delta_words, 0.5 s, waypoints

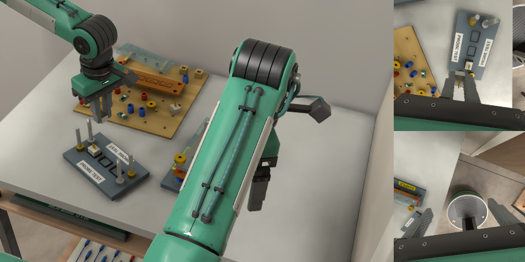R 107 616 565, 0 100 0, 15 0 -99, 110. L -180 790 896, 0 100 0, -70 0 -72, 17. Base. Camera 917, 3 68 73, 100 -5 0

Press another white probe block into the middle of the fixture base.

R right 0 L right 8 down 61 near 48 tipaway 0 close 17 B500500500
